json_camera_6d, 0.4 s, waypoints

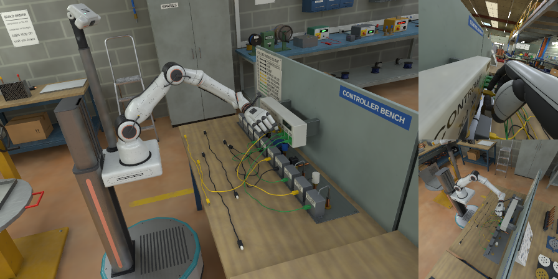R 354 -36 1515, 65 76 7, 7 3 -100, 5, tips 24 48 154, 25 87 157, 9 62 105, -14 58 90, -31 56 83. Base. Camera 912, -11 -88 -47
{"arm": {"position": [0.354, -0.036, 1.515], "rotation": [0.759, -0.650, 0.030, 0.070, 0.035, -0.997], "gripper": 0.005, "thumb": [0.024, 0.048, 0.154], "index": [0.025, 0.087, 0.157], "middle": [0.009, 0.062, 0.105], "ring": [-0.014, 0.058, 0.090], "little": [-0.031, 0.056, 0.083]}, "base": [0.000, 0.000, 0.000]}

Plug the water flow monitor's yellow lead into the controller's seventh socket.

{"arm": {"position": [0.341, -0.032, 1.511], "rotation": [0.483, -0.876, 0.007, 0.176, 0.089, -0.980], "gripper": 0.005, "thumb": [0.024, 0.048, 0.154], "index": [0.025, 0.087, 0.157], "middle": [0.009, 0.062, 0.105], "ring": [-0.014, 0.057, 0.093], "little": [-0.030, 0.055, 0.084]}, "base": [0.000, 0.000, 0.000]}
